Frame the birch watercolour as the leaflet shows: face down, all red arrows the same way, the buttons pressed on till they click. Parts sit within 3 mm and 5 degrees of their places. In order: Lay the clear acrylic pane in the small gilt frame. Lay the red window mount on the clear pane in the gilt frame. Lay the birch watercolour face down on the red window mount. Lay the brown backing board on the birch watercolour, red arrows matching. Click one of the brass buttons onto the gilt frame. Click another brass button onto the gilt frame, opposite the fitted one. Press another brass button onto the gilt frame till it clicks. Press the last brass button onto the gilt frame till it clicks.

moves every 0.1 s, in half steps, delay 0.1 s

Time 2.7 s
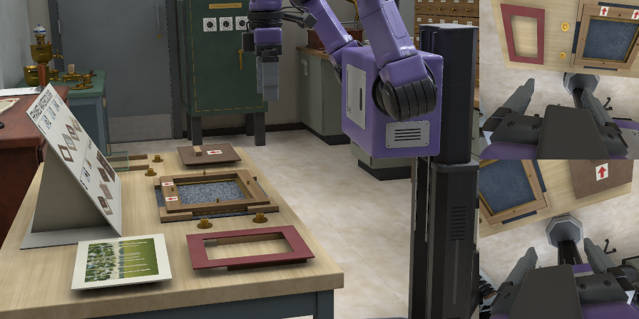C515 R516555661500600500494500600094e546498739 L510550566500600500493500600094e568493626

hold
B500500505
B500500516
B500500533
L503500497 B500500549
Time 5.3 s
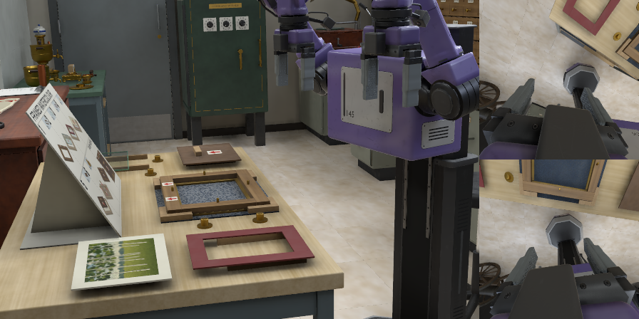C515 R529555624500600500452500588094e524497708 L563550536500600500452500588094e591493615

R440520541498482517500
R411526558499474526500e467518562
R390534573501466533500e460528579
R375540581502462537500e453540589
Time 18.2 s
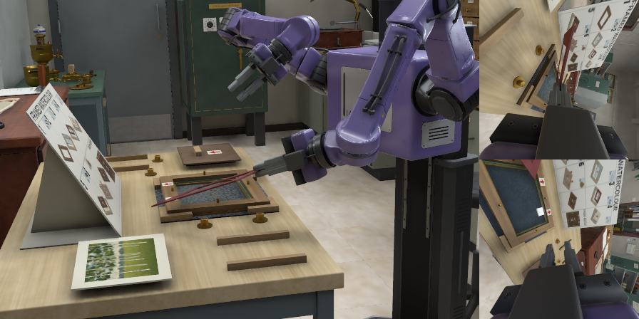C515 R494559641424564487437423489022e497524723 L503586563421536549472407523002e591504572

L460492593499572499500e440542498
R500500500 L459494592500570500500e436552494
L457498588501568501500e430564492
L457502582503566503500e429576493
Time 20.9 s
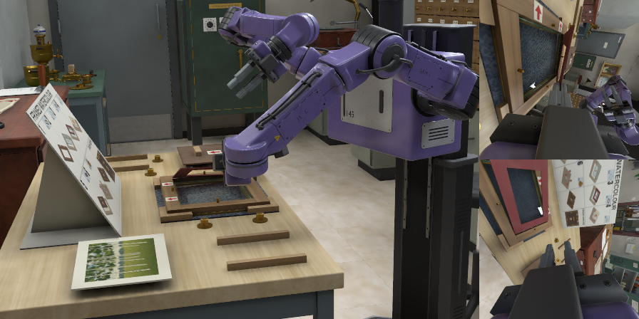C515 R493558641424564487437423489022e498523724 L489592593482535592498406535002e565531570

L495510503501500493500
L495510503501500493500
L496506502501500496500
hold
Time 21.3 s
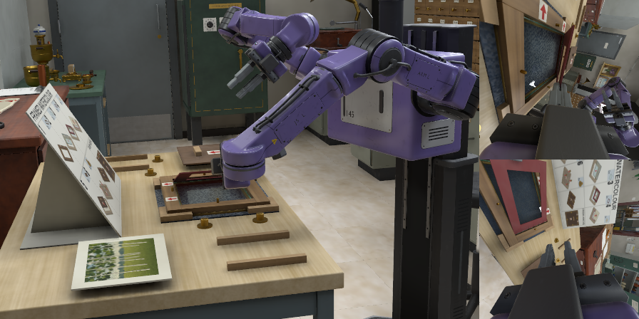C515 R493558641424564487437423489022e498523724 L488594593484535592494406535002e564532571

L500502500501500499520
hold
hold
hold
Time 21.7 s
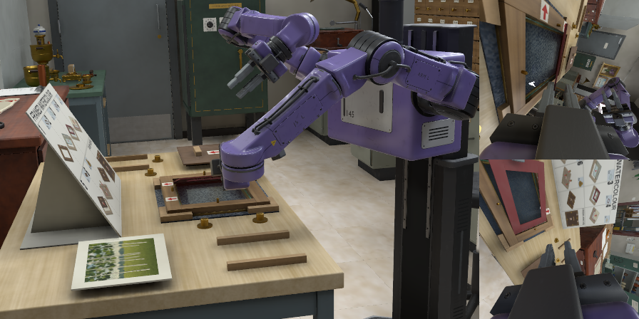C515 R493558641424564487437423489022e498523724 L488594593484535593494406534022e563533570

L501502501497500500500
L500512500487500499500
L499524499476500497500
L497536497464500495500
L498542496460500494500
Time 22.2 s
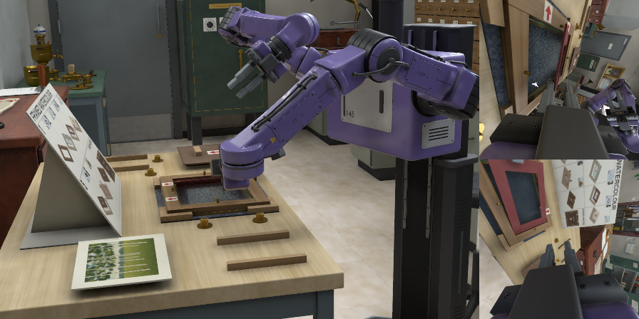C515 R493558641424564487437423489022e498523724 L488596593485541590493409540022e563532572

L501540493460500494500
L502534489466500494500e487480548
L503518481477498496500
L504504477
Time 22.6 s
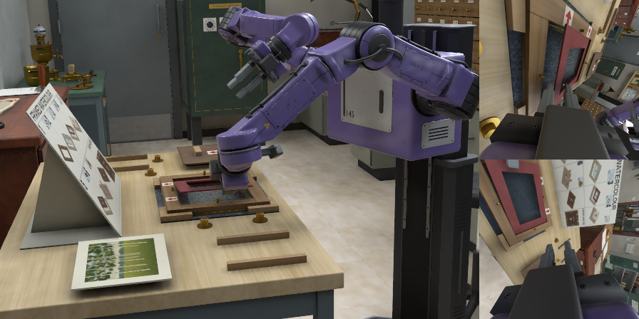C515 R493558641424564487437423489022e498523724 L488603592487561578490421560022e561528580

L504486477
L503478481
L502478489
L501486496
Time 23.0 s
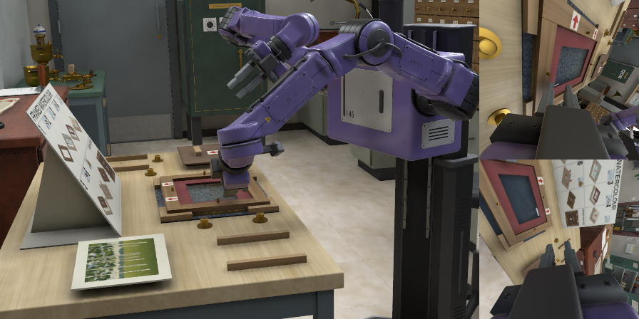C515 R493558641424564487437423489022e498523724 L488602588486565575489424564022e561526581

hold
hold
hold
L495498488499492501500
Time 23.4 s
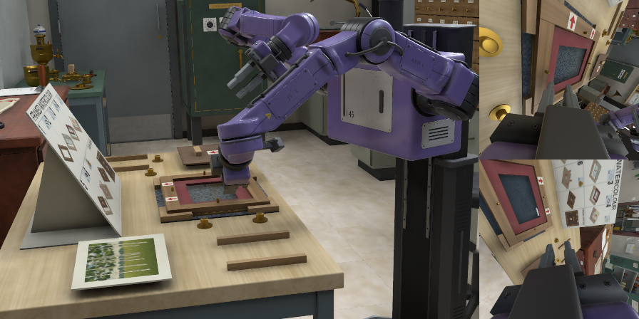C515 R493558641424564487437423489022e498523724 L488601587487565575489424564022e561526580

L488496474497482503500
L474492448496460507500
L461488423496442510520
L450486400498424514500e522470496
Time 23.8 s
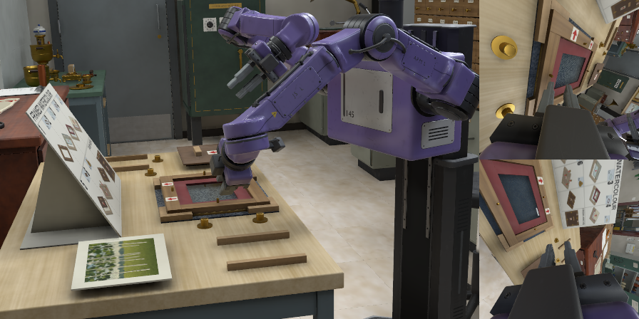C515 R493558641424564487437423489022e498523724 L485600582474565571481424563022e563524580

L445484387501416517535
L443484380506410521500
L443484377509410524520
L446484374513410530500e520496475
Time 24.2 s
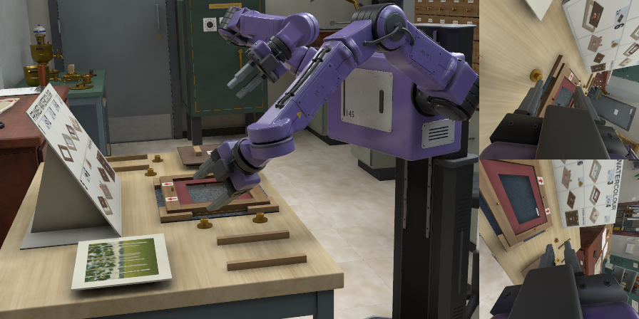C515 R493558641424564487437423489022e498523724 L476597562436559549461420546076e567520578

L446486374516414533512e514508469
L448488374519416538500e512522460
L453490378521420540500e507534456
L462498392519430538500e499544462
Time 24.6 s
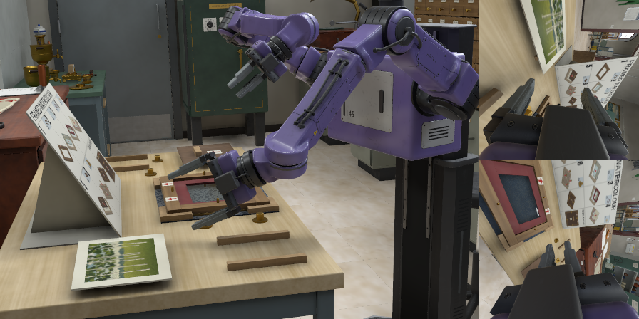C515 R493558641424564487437423489022e498523724 L466594540409540513462409516094e570520572

L469504411516446533500e490548472
L479510442511464523500
L487510467505480515500
L495508488
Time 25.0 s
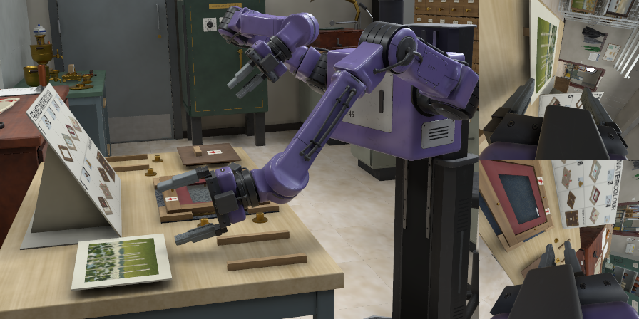C515 R493558641424564487437423489022e498523724 L461595525404523486477403497094e569528567

L498504496500496503500
hold
hold
hold
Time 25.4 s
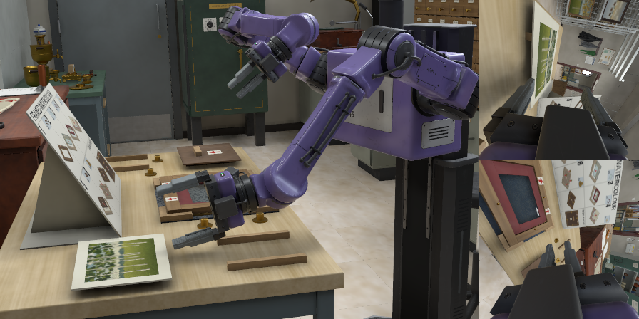C515 R493558641424564487437423489022e498523724 L461596524404521484479402496094e568530566

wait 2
L499506504
L498516506
L495522506
L490524502
L480516498
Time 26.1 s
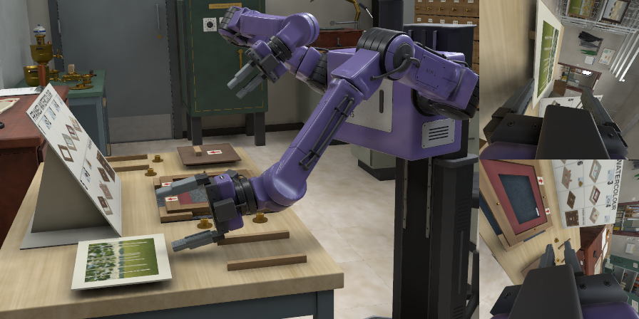C515 R493558641424564487437423489022e498523724 L460598525404521484480402496094e567532566

L473510497
L473502497
L479500497
hold
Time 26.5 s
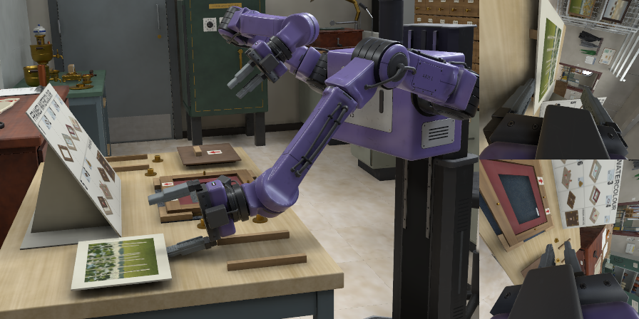C515 R493558641424564487437423489022e498523724 L456601524404521484479402496094e565536567

hold
L500500500
L500500500500500500460
L500500500500500500460
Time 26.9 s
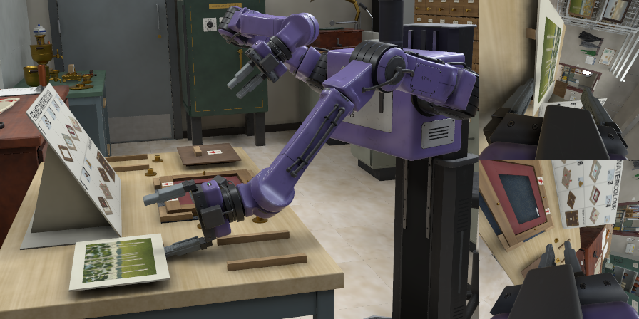C515 R493558641424564487437423489022e498523724 L455600524404521484480402496094e564537567

L500500500500500500460
L500500500500500500460
L500500500500500500460
L500500500500500500476
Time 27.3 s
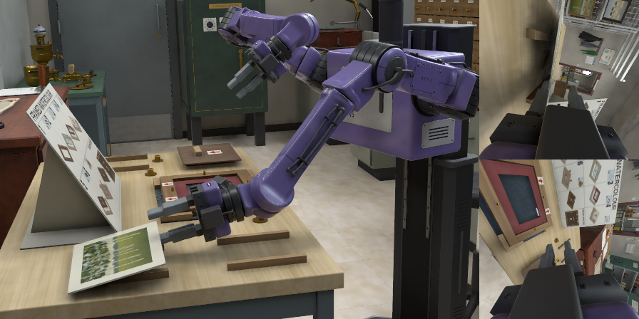C515 R493558641424564487437423489022e498523724 L455601524404521484480402496024e564537567

hold
hold
hold
hold
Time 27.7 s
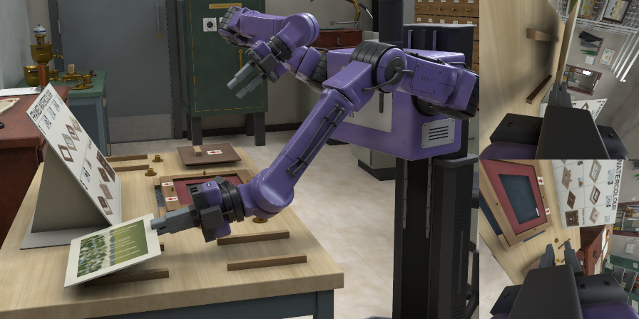C515 R493558641424564487437423489022e498523724 L454601524404521484479402496002e564537567

R494508513501500496500 L506490502
R486518528501500490500 L514478502
R472538556502502480500 L536456505501500496500
R461556580504502469507e486574594 L559436509502502491500
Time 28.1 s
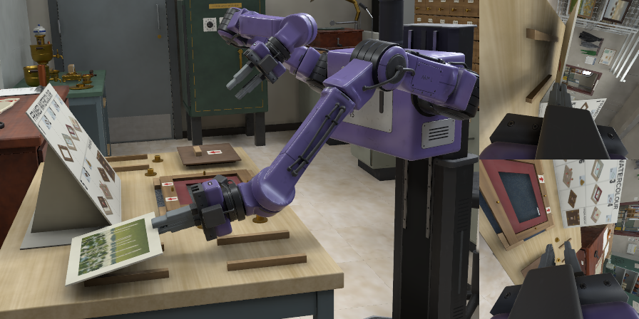C515 R492560643426566488435425488022e497524726 L455600524404521484479402496002e565536567

R450572602506502460500e496594619 L582420516503502487500
R446580615509500454506e512600628 L598414519508500485500
R444582621508500451500e533592628 L604412528518496486500
R445582622510500450507e545582615 L604412533532492485500
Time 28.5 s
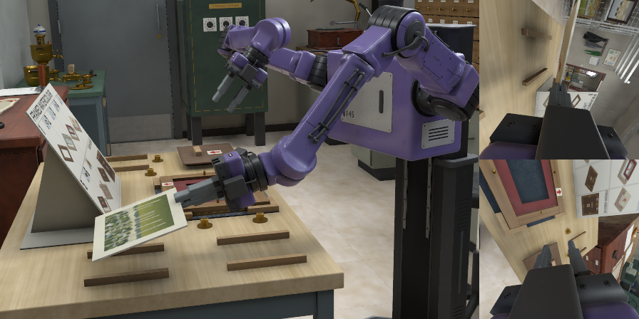C515 R484571659442581490420441487035e496539745 L468587526405528485473404494002e575518569

R445582622510502450500e554564601 L599416539552484490500
R448580622510500450504e556550582 L591418545568476493500e635432504
R451578619508500451500e552538565 L581426553579468495500
R455574615507500453500 L572434558583464493500
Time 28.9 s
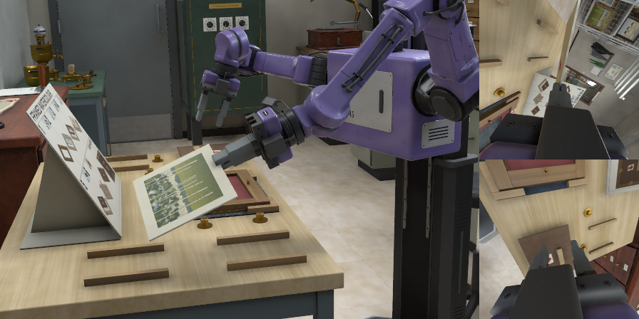C515 R474586681470595495406470484046e505552764 L486572533409539486468412466002e596502571

R462568594506500460500 L559444560579464495500
R472560571505500470500 L549454557573464495500e618542439
R484548542504500480500 L541462560572462497500e593564430
R491534522 L535464563575456497500e575576427
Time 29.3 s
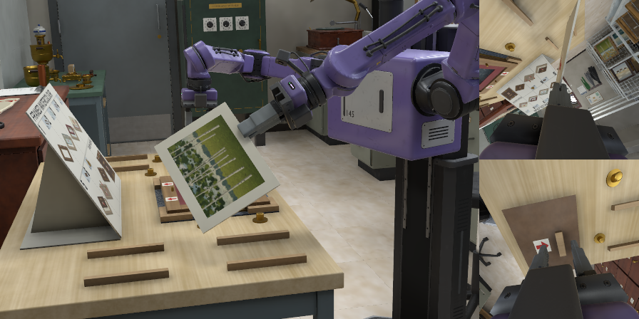C515 R467599699496600498401496483046e511556771 L497562543414549487478440423002e621502565

R496518507 L530466572581450499500e550568440
L526472579584444502500e526556456
R500502500 L518482588587442505500e503546463
L511490590585440506500e486544464
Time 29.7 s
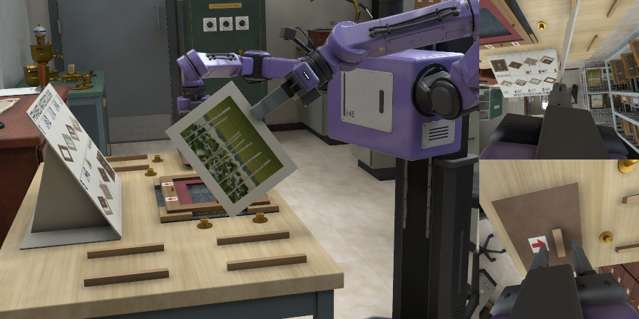C515 R466603702500600500401500484046e512557772 L503556556418556488504484401002e631513554

L504500586581442508500e470542465
L499508582579442511500e460536470
L494516580573444514500e455516484
L489522579572448515500
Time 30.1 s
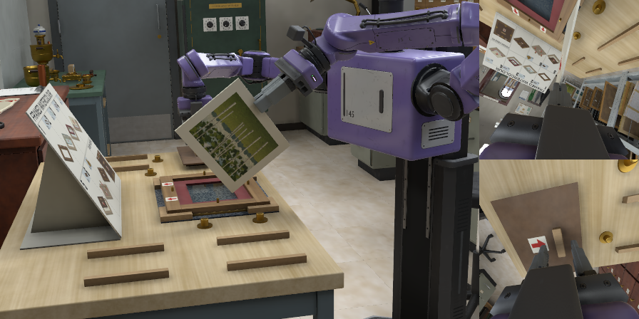C515 R466603702500600500401500484046e512557772 L504556571420559487539533414002e627521548

L486530579569450516500
L483534576569450518500
L482542575566452519500
L479550572565456520500
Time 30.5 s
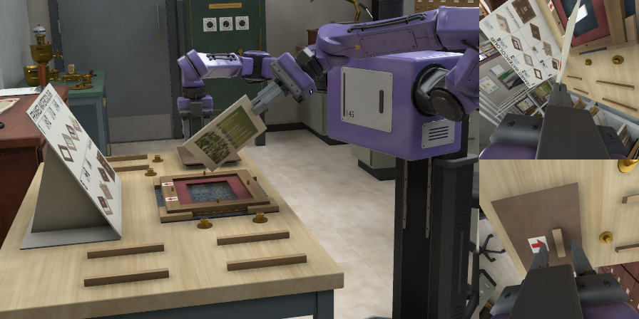C515 R466603702500600500401500484046e512557772 L502560585419557486556568452002e617520548

L479558569555464519500
L477562565544470520500
L478566561528480520500e408534507
L478568558518486519500e405556502
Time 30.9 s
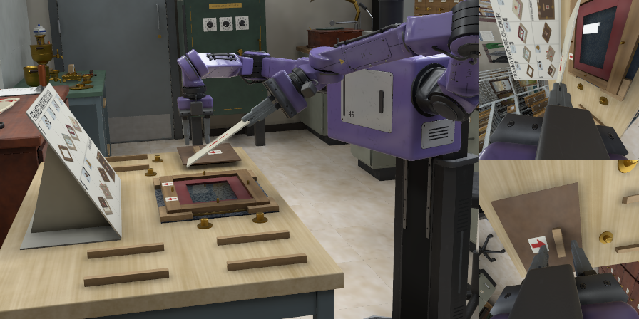C515 R466603702500600500401500484046e512557772 L498570598416552484553584492002e603520550

L482570551510494516500e412572497
L485568541504498514500e425572500
L489556528e448562499
L494540516500500506500e467550498
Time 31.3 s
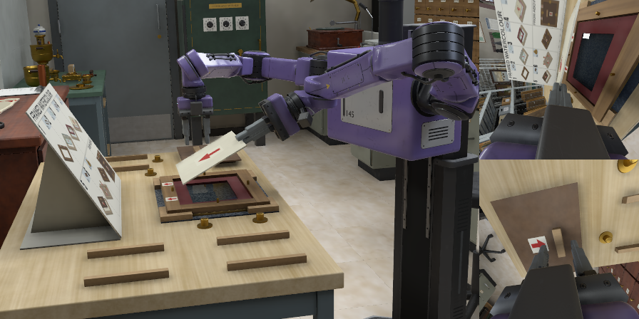C515 R466603702500600500401500484046e512557772 L495583607412544483545589502002e587531551

L496520507e484530497
hold
L500502500499500501500
L503500500
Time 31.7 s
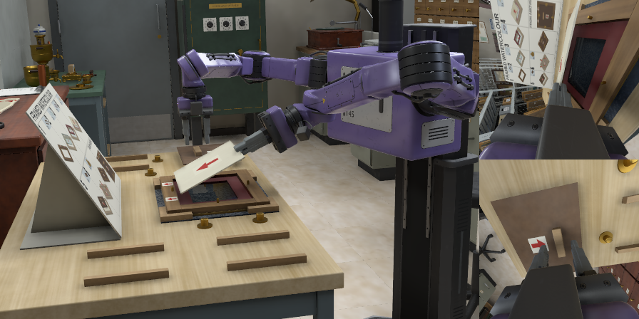C515 R466603702500600500401500484046e512557772 L494588609411542483542591503002e583537550

hold
hold
hold
R500508500 L500504497
R500518500 L501510496e501520493
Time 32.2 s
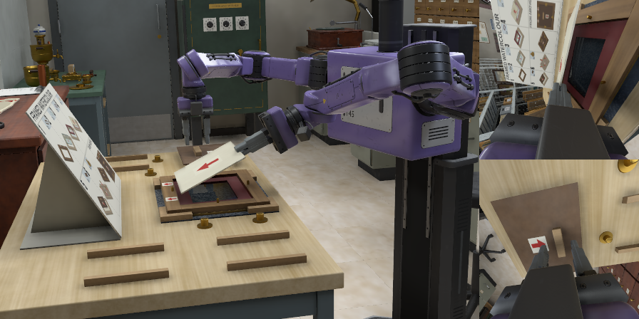C515 R466603702500600500401500484046e512557772 L494588609411542482542591502002e582537550

R500528500 L501518496e498528493
R500532500 L503522497499498501500e494530495
R500528500 L501518501e493526496
R500520503 L500512503e493528496
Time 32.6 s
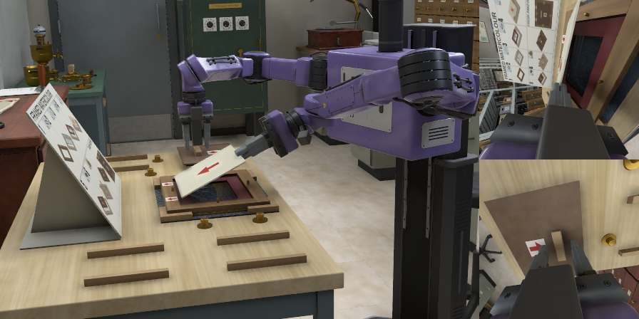C515 R466607702500600500401500484046e512558772 L494591609411542482542591502002e582541549

L498506506501500501500e496526496
R500502500501500501460 L497506503504500501500e498526496
R501500499500500500460 L497510500506500502500e504530490
R501500499500500500462 L497510495507500501500e507532493
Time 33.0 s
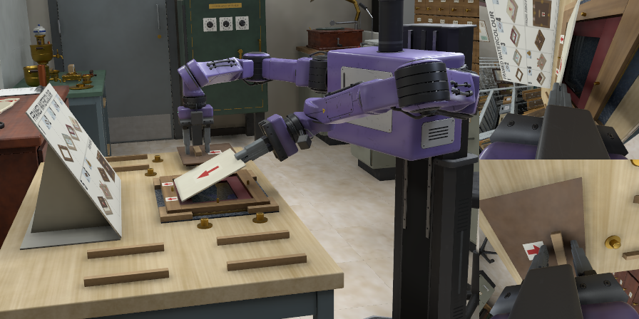C515 R466610702500600500401500484038e512558772 L494593609411541482542591503002e581546549

R500500500 L498512496507500501500e508530491
L498508496e508528491
hold
L499502499501500501520
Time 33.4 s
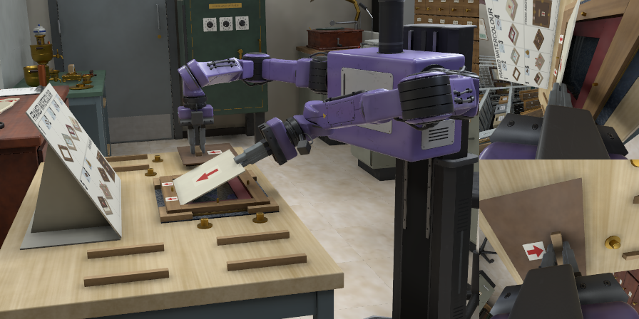C515 R466610702500600500401500484017e512559772 L493595609411542483541591507002e583551547

hold
hold
hold
L501502499500500497500
L503512500502500489500e501514499
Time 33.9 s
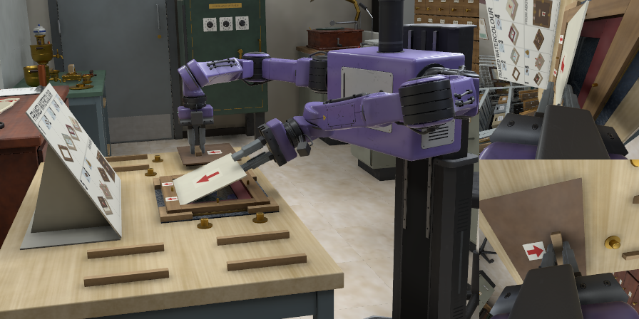C515 R466610702500600500401500484017e512558772 L493595608410541484541591507022e583552547

L504526498503502479500e505522494
L506538500505502470500e503526497
Re500502500 L507542498507502468500e499514499
L511540502507502471500
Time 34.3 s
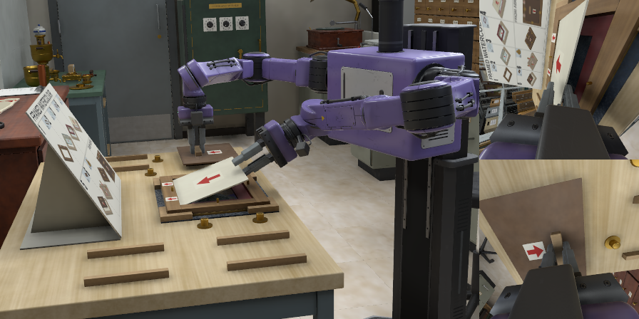C515 R466610702500600500401500484017e512558772 L494599608415551485550586508022e583555546

L513530503504500477500
L520516504502500486500
L523500504
L521484503
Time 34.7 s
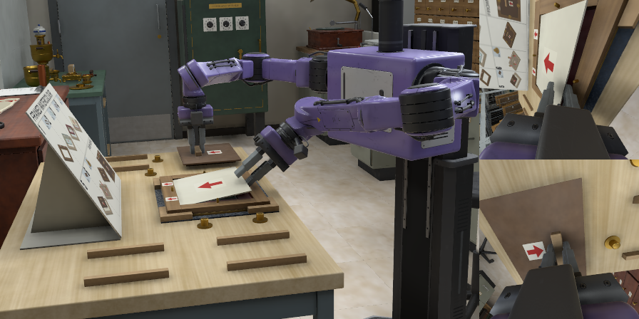C515 R466610702500600500401500484017e512559772 L496605609424564487563577511022e583556546

L517476502
L510480501
L504488501
hold
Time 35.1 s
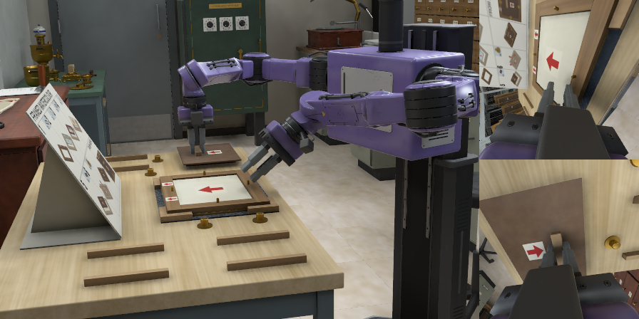C515 R466610702500600500401500484017e512559772 L499602609424564487563577511022e584554546

hold
hold
R501490499 L501500487502500491500
R501480496 L502502470503500481503
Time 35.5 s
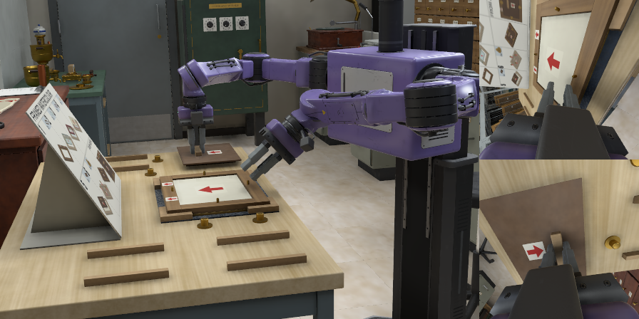C515 R466610702500600500401500484017e512559772 L499601609425564487563577511022e584554546

R502466480 L506506439505500464500
R504458456 L510508413508500448505
R505460422 L514508387512500436500
R506468391500498497500 L518506377514500427505
